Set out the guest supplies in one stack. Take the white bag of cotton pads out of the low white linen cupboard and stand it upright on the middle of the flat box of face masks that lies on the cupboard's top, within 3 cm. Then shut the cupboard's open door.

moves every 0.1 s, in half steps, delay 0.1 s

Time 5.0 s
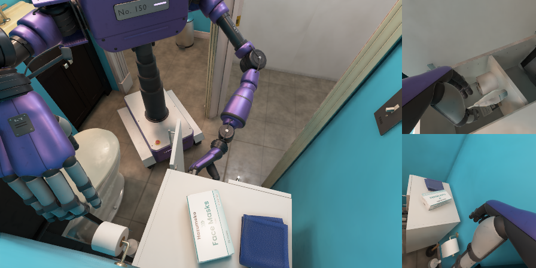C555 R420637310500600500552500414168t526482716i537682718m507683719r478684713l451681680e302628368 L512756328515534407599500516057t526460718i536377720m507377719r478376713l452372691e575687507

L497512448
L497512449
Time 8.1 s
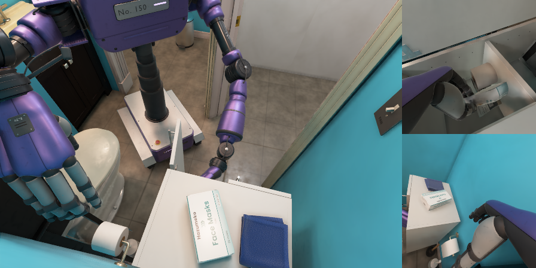C555 R419637310500600500552500414168t526482716i537682718m507683719r478684713l451681680e302628368 L510761308516534407599500517013t527438717i537397721m507400718r478403713l452401691e555689491

hold
hold
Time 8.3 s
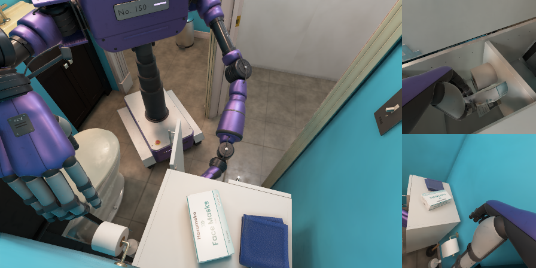C555 R420637310500600500552500414168t526482716i537682718m507683719r478684713l451681680e302628368 L510761308516534407599500517012t527438717i537397721m507401718r478404713l452401691e555689491

L500478504
L503462512
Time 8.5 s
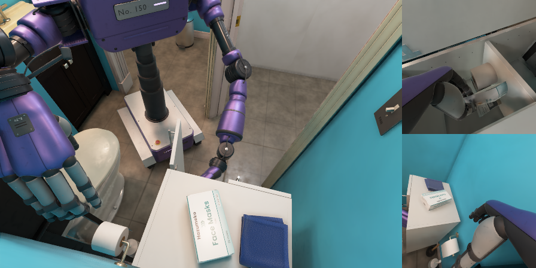C555 R420637310500600500552500414168t526482716i537682718m507683719r478684713l451681680e302628368 L510761308516534407599500517012t527437717i537398720m507401718r478404713l452401691e556689492

L507460534
L510470558
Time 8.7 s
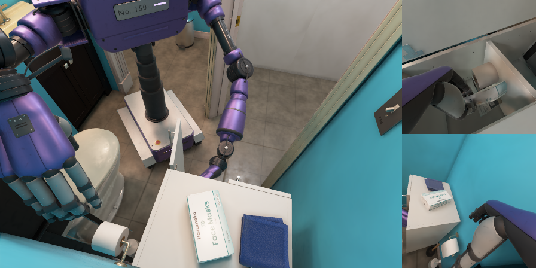C555 R420637309500600500552500414168t526482716i537682718m507683719r478684713l451681680e302628368 L510758309516534407598500517011t527437717i537398720m507401718r478405713l452401691e558688492

L512482575
L514484578t500489497m501502499
